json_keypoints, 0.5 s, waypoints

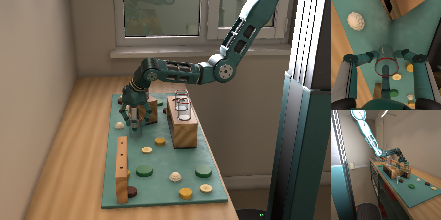R 563 17 64, 0 0 -100, -82 58 0, 43, tips 0 -29 152, 27 15 152, -25 14 152. Base. Camera 599 1333 703, -10 -91 -40, -99 11 0
{"arm": {"points": [563.2, 17.0, 184.3, 588.9, -1.1, 64.2, 537.6, 35.4, 64.3], "thumb": [0.0, -29.5, 151.8], "index": [26.8, 15.5, 151.9], "middle": [-25.0, 14.5, 152.0]}, "base": [0.0, 0.0, 0.000]}

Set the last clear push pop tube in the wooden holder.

{"arm": {"points": [565.3, 11.7, 255.8, 586.0, -2.4, 136.0, 547.0, 26.0, 135.7], "thumb": [0.0, -20.1, 148.6], "index": [13.1, 8.2, 146.5], "middle": [-12.4, 7.2, 146.9]}}
